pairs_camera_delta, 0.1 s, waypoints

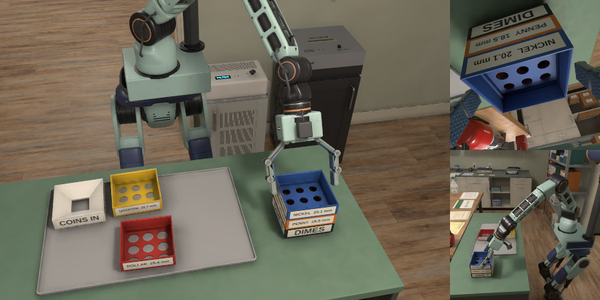R 189 93 1088, 11 99 13, 98 -13 12, 138. Base. Camera 864, 1 -77 -64

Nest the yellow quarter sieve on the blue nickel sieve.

position x=-1 y=-17 z=-14 | base forward=+0 left=+0 turn_left=+0.0
